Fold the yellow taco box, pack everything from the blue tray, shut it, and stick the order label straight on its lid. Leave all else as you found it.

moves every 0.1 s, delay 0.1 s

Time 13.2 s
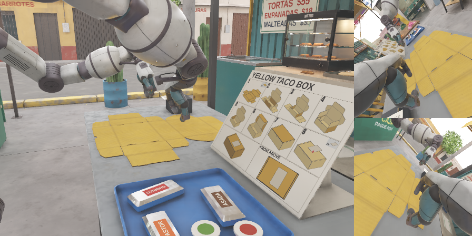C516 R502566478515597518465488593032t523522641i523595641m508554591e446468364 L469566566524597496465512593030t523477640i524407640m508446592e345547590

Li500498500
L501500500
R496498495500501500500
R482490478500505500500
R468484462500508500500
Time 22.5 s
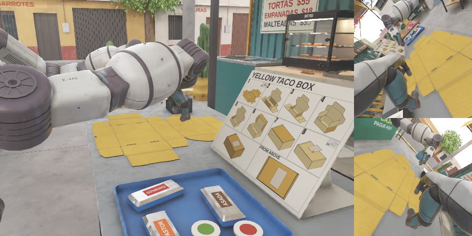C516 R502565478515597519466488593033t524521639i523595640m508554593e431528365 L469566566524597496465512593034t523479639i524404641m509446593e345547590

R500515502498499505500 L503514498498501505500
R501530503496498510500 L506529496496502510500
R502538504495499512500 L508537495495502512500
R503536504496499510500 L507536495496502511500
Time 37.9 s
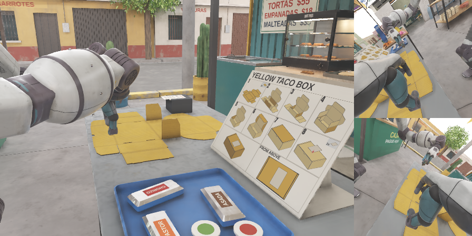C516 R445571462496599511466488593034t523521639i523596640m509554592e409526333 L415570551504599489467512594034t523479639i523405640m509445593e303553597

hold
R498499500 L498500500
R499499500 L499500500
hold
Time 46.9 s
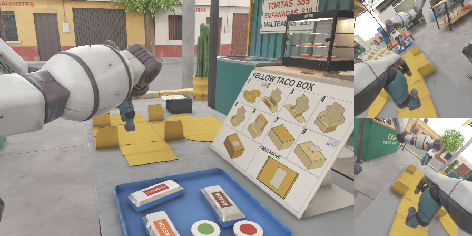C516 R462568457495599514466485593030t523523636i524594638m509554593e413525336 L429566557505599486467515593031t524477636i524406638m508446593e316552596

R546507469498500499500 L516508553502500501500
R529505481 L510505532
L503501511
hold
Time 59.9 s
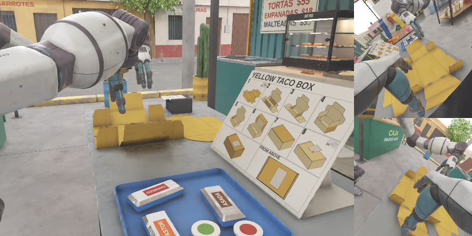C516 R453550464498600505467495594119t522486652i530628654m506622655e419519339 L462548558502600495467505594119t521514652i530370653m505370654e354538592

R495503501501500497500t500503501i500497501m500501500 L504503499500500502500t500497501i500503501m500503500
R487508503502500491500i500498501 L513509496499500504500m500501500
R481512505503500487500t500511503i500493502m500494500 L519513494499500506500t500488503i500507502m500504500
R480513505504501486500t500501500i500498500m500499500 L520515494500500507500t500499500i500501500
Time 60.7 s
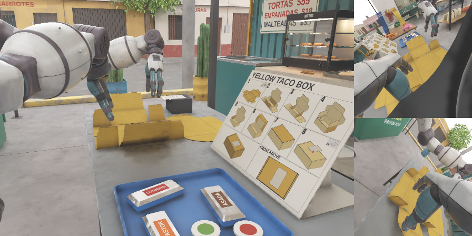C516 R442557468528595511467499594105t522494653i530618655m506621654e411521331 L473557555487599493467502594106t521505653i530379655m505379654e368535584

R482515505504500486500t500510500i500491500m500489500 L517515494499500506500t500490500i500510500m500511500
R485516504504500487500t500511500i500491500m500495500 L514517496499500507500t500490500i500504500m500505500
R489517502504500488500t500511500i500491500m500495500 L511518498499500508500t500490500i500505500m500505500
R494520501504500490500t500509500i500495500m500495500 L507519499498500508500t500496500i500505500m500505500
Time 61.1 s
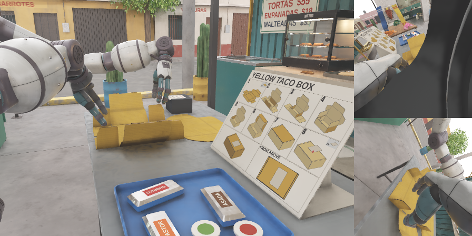C516 R435564470547587516467500594082t522506653i530608655m506610654e404524327 L480564552476597491467501594083t521493653i530389655m506390654e378530577

R496520500504500491500t500509500i500494500m500492500 L504519500498500508500t500495500i500508500m500508500
R497519500503500492500t500503500i500495500m500490500 L502518500498500507500t500494500i500509500m500510500
R499517499502500493500t500504500i500493500m500489500 L502515500498500506500t500491500i500510500m500511500
R499515500502500494500t500506500m500495500 L501514500498500505500t500490500i500511500m500505500
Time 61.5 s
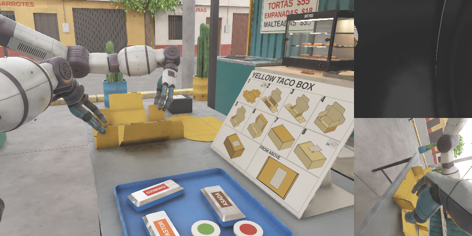C516 R434572470558579520467500595065t522515653i530601655m506600654e397529324 L481572552465593487467501594066t521486653i530399655m506400655e386526571

R499514500502500494500t500509500i500493500m500495500 L501512501499500505500t500490500i500511500m500505500
R499513499502500495500t500510500m500495500 L501512500499500505500t500491500i500505500m500505500
R500512499502500495500t500510500i500493500m500492500 L501511500499500504500t500491500i500505500m500508500
R500511499501500495500t499510500i500492500m500490500 L502511500499500504500t500492500i500505500m500510500
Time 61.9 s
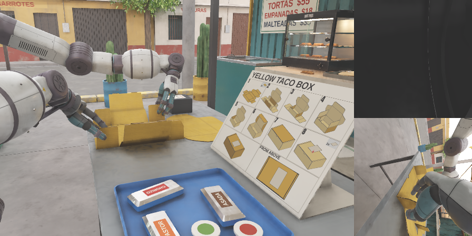C516 R434577470564574522468500595048t522525653i530593655m506593654e391532323 L481578552457589484467501594046t521474653i530410655m506407655e391523566

R499509500501500497500t499503500i500495500m500495500 L501508500t500497500i500505500m500505500
Rt500503500i500494500m500495500 L500504500500501501500t500497500i500505500m500505500
Rt500504499i500496499m500498499 Lt500494498i500505499m500502499
Rt501512497i500492498m500496499 Lt500499500i500501500m500501500
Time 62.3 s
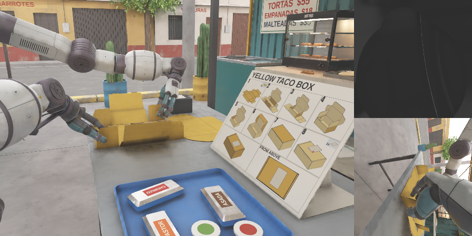C516 R434580470567571523468500595034t521531654i530586655m506585654e388534323 L481581552454587484468501595033t522469653i530416655m506415655e395519562

Rt500502500i500498500m500498500 Lt500498500i500503500m500504500
Rt500502501i500498501m500496501 Lt500498501i500504501
Ri500499501 Lt500496500i500505500m500505500
Rt500503500i500496500m500495500 Lt500496500i500506500m500505500
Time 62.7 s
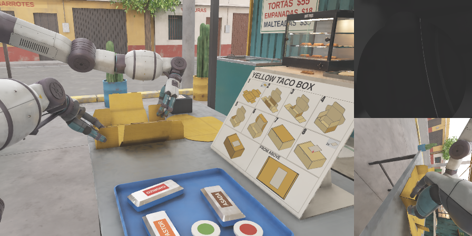C516 R434580470567571523468500595025t521536653i530582655m506581655e388534323 L481581552454588484468500595025t522465653i530420655m506419654e396519561

Rt500505500i500495500m500495500 Lt500495500i500506500m500505500
Rt500505500i500495500m500495500 Li500506500m500505500
Rt500504500i500495500m500495500 Lt500496500i500506500m500505500
Rt500504500i500495500m500495500 Lt500496500i500506500m500505500
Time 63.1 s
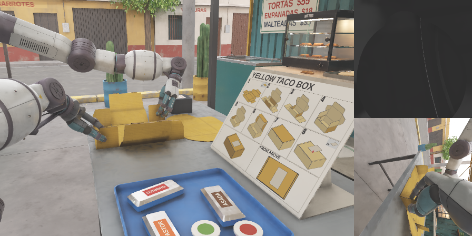C516 R434580470567571523468500595014t522541653i530576655m506575655e388534323 L481581552454588484468500595013t522460653i529427655m506425654e396519561

Rt500504500i500495500m500495500 Lt499495500i500506500m500505500
Rt500504500i500495500m500495500 Lt499495500i500506500m500505500
Rt500505500i500495500m500494500 Lt500495500m500505500
Rt500505500i500495500m500495500 Lt500495500m500505500
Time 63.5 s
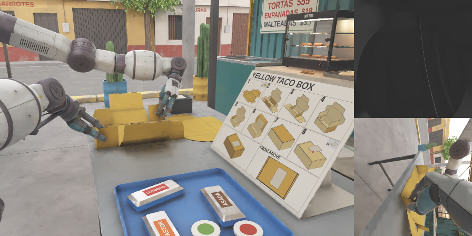C516 R434580470567571523468500595003t522546653i530570655m506569655e388534323 L481581552454588484468500595002t521455654i530433655m506431655e396519561

Rt500503500i500495500 Lt501489496i500509496m500503498
Rt501512496i500493497m500497498 Lt503477491i499517493m501506496
Rt502524490i500486493m501493495 Lt504468485i499522489m501509494
Rt504532485i499480490m501490494
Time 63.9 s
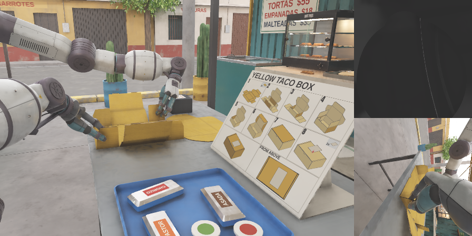C516 R434580470567571523468500595000t522548654i530567655m506566655e388534323 L481581552454588484468500595000t521452653i529435655m506433654e396519561

Rt503530486 Li499523489m500510495
Ri499479491m500489495 Li499523490
hold
Rt504530487
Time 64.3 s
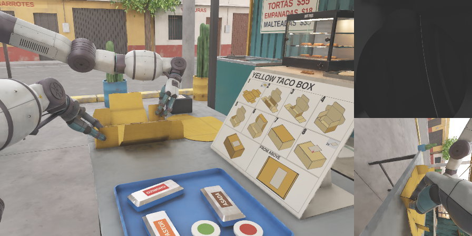C516 R434580470567571523467500595000t521549653i527567654m505566654e388534323 L481581552454588484467500595000t522452653i530435655m505434654e395519561

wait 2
R500500500500500499500
hold
L499499500
hold
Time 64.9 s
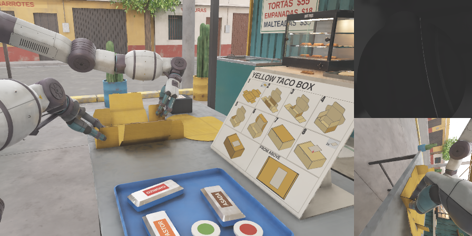C516 R434580470567570524467500594000t521549653i527567654m505566654e388534323 L481581552454587484467500595000t521452653i529435655m505434654e396519561

hold
hold
R503497500498500506500 L498497500502500495500
R506494502496500511500 L496495499504500489500
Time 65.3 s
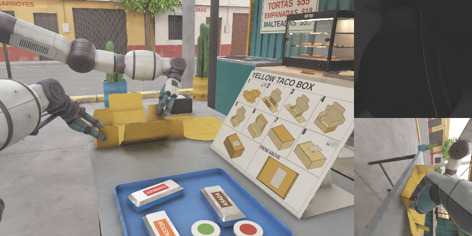C516 R434580470567570524467500594000t521549653i527567654m505566654e388534323 L481580552454587484467500595000t521452653i529435655m505434654e395519562

R507492504495500514500 L493495499505500486500
R507492504494501515500 L491494498505500485500
R509491503494501516500 L491493497505500484500
R510492503494500517500 L491494496505500483500
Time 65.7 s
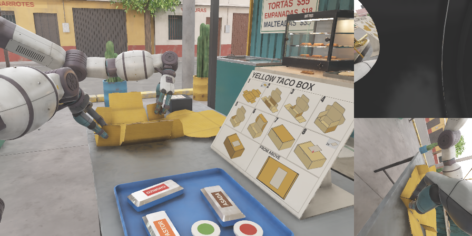C516 R436578471552583518467500594000t521549653i527567654m505566654e398530327 L479578552471595491467499595000t521452653i529435655m505434654e380532572

R510493504495500517500 L491495496505500483500m502508496
R510494505495501517500 L490497496505500484500
R511495505494501517500 L490497496505500484500
R512496505494500517500 L490497496505501484500
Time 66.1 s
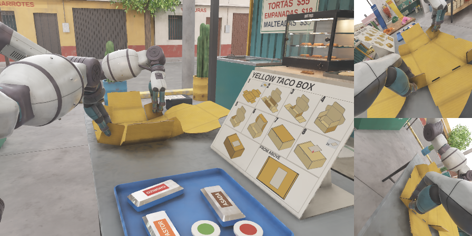C516 R439576472531594511467499594000t521548653i527566654m505565654e408529334 L476576551495600499467499594000t521453653i529436655m506435653e365542579

R512497505494500517500e521499523 L490498496505501484500
R512498505494501517500 L490499495505501483500
R513499506494501516500 L489500495505501483500
R513500506493500516500 L489501495505501484500
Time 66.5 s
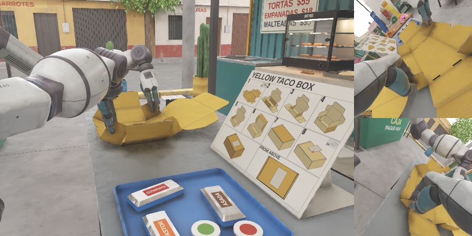C516 R443574474507600503467499594000t521548653i527566654m505565654e416528343 L473575549519598507467500594000t521453653i529435655m507435653e351549584

R514502507493500517500 L489501495506500484500t504469486i500524489m500506497e465513508
R514503507494501517500 L489502495506500483500
R514505507494501517500 L488503494505501483500
R514507507493501517500 L487504494505501484500
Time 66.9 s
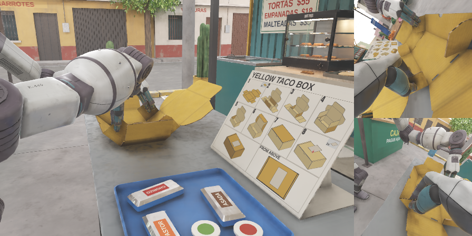C516 R448573476483598495467499594000t521548653i527565654m505565654e423530354 L469574548542589515466500594000t521452653i528435655m507435654e336555587

R515508507493501517500t503531486m501491496 L487506494506501484500
R515510508494500516500 L487508495506501484500
R515512508494500515500 L486510493506501484500
R516514508494500513500 L484512493506501484500
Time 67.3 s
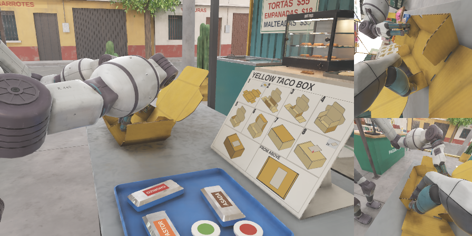C516 R453573478460591487467499594000t521549653i527565654m505566654e429532367 L464574546562575522467500594000t521452653i528435655m507435654e320560587

R516517508496501508500 L484516493505501485500
R515521507498501503500 L487518494505501486500
R511519504t504531486m502488494 L491517496504501490500
R505513502 Li501524489m500508496
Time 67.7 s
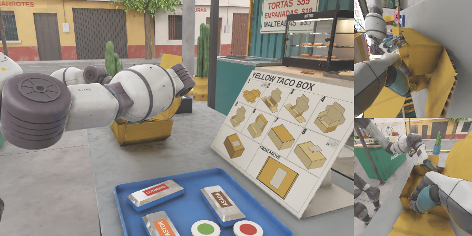C516 R460577481448584483467499595000t521549653i527565654m505567655e433533379 L458576543578556527467501594000t520452652i528435655m507435653e304565584

hold
L503510500500500502500
R502511500
L502509500
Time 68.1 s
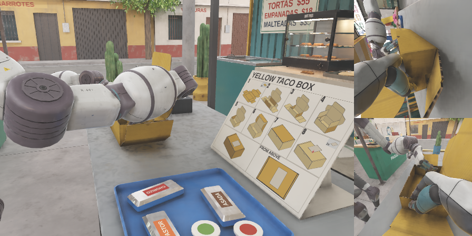C516 R460578482448584483467499594000t522549653i528565654m506567655e433534380 L457577543581551528467500594000t519452652i528435655m506435653e300566583

hold
hold
L503509500500501500500
L502510500502501496500
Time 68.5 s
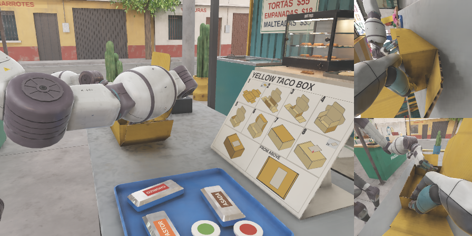C516 R460578482448584483467499594000t522549653i528565654m506567655e433534380 L457577543581551528467500594000t519452652i528434655m506436653e300566583

L502510500503500494500e489505493
L502510500503500493500e489505492
L503510501503500493500e490503495
L503509501503500492500e491502497
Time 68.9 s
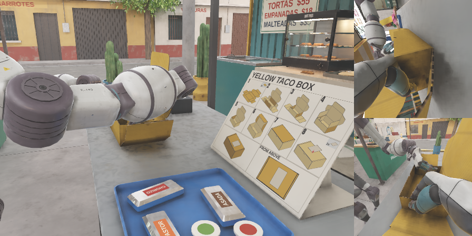C516 R460578482448584483467499594000t522549653i528565654m506567655e433533380 L457577543586542530467500594000t520452652i528435655m506435653e296568581

L503509501502501494500e494501498
Le497501500
hold
hold
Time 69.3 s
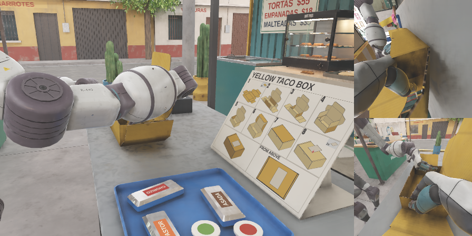C516 R460578482448584483467499594000t522549653i528565654m506567655e433534380 L457577543588536531467501594000t520452652i528435655m506435654e294569579

hold
L503510501502501495500
L503511501503501494500
L503512501503501494500
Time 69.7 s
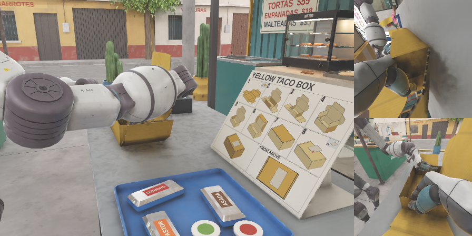C516 R460578482448584483467499594000t522549653i528565654m506567655e433534380 L457577543588536531467501594000t520452652i528435655m506435654e294569579

hold
hold
L502512500
L502513500503501494500
hold
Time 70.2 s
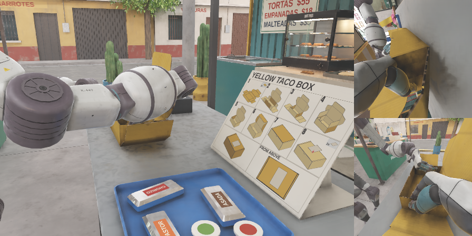C516 R460578482448584483467499594000t522549653i528565654m506567655e433534380 L457577543588535531467500594000t520452652i528435655m506435654e294569579

hold
R502510500t502523491i501485494m500491496
Rt501508497i501495498m500497498e500498499
R502509500t500499500i499500500m500501500
R502508500t500501500i499500500m501500500
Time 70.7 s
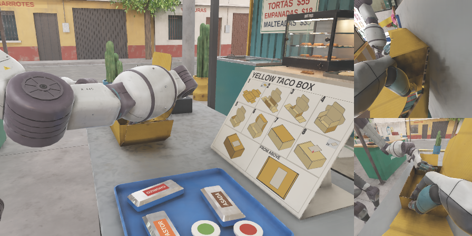C516 R460578482449584483467499594000t523548653i528566654m506568655e433533380 L457577543588535531467500594000t520452652i528435655m506435654e294569580

Rt499501500i499500500
R502498501500500499500t499501500m500501500 L503512501502500495500
R507478502502500494500t499499499i500502499m500503499
R511458501505500488500t499500499i500501499m499502499
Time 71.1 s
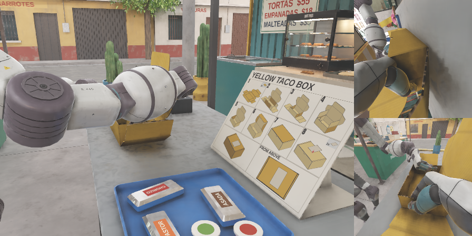C516 R461577482450585483467500594002t523546654i527567654m506569656e433533379 L457577543589535531467500594000t520452652i528435655m506435654e293569579

R512454491509501483500t499497499i500504499m500504500
R509463480513502480500t499493500i501508500m500507500
R507472472516502479500t499490501i502511501m500510500e480490441
R507480468517502479500t500488500i502512501m500511499e473491438
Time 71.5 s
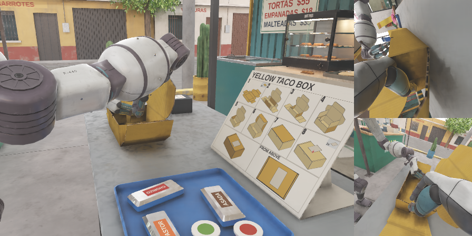C516 R466559477475597498468494595012t521542653i528573653m506575655e432526367 L457577543588535531466500594000t520452652i528435655m506435654e293569579

R510485464518503480500t500490500i501510501m500510500
R515490460518503481500t501500500i501500500m500499500
R523499456517504485500t500500501i501500500m500499500
R530506454516504489500t500499500i500502500m500501500
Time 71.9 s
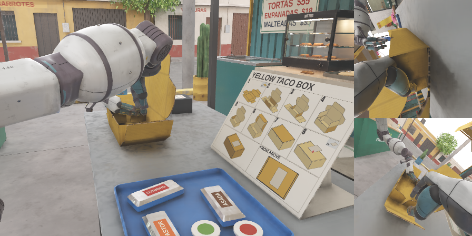C516 R472552461506597524468479592029t522533653i530582654m506583655e418523340 L457577543588536531466500594000t520452652i528435655m506435654e294569579

R534511453516504491500t500493500i500507500m500507500
R532512456515503492500t500491500i500509500m500509500e471502476
R520509473509502495500
R509505491
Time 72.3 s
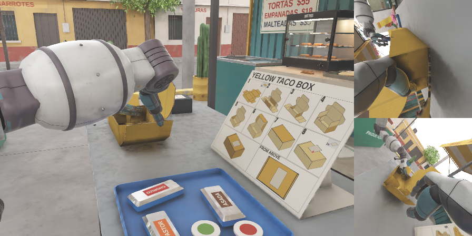C516 R486555443520587544469463588042t521527653i530589654m506589654e404523326 L457577543588536531466500594000t520452652i528435655m506435654e294569579

hold
hold
R501502501
hold
